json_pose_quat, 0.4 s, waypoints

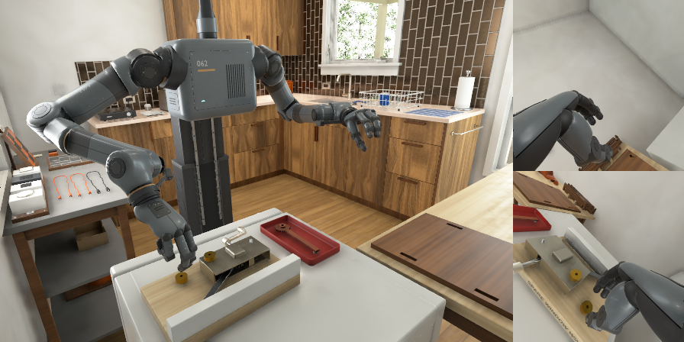R 474 -334 89, 2 0 -100, 97 26 2, 36, tips 17 20 124, 26 73 124, 6 73 124, -13 40 66. L 508 249 254, 70 -30 -65, -60 26 -76, 48, tips 17 -15 124, 26 -79 125, 6 -79 125, -13 -40 66. Camera 1046 -506 482, -78 53 -33, 57 82 -4
{"right": {"position": [0.474, -0.334, 0.089], "rotation": [0.008, 0.609, 0.793, 0.008], "gripper": 0.036, "thumb": [0.017, 0.020, 0.124], "index": [0.026, 0.073, 0.124], "middle": [0.006, 0.073, 0.124], "ring": [-0.013, 0.040, 0.066]}, "left": {"position": [0.508, 0.249, 0.254], "rotation": [0.231, -0.500, 0.758, -0.350], "gripper": 0.048, "thumb": [0.017, -0.015, 0.124], "index": [0.026, -0.079, 0.125], "middle": [0.006, -0.079, 0.125], "ring": [-0.013, -0.040, 0.066]}}

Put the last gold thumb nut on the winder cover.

{"right": {"position": [0.476, -0.333, 0.049], "rotation": [0.008, 0.595, 0.803, 0.008], "gripper": 0.037, "index": [0.026, 0.072, 0.124], "middle": [0.006, 0.074, 0.124]}, "left": {"position": [0.508, 0.250, 0.254]}}
